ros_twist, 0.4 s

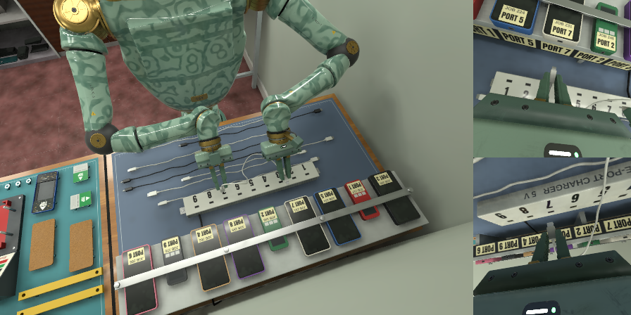R 458 -11 98, 77 -1 -64, 0 100 -1, 15. L 494 190 118, 64 1 -77, 1 -100 -1, 11. Base. Camera 755 -42 832, -45 13 -88, 29 96 -1

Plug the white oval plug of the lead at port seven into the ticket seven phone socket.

right_twist: {linear: {x: 0.011, y: 0.003, z: -0.016}, angular: {x: 0.00, y: 0.00, z: 0.00}}
right_gripper: {position: 0.000}
left_twist: {linear: {x: 0.034, y: 0.000, z: 0.008}, angular: {x: 0.00, y: 0.13, z: 0.00}}
left_gripper: {position: 0.000}
cmd_vel: {linear: {x: 0.000, y: 0.000}, angular: {z: 0.000}}
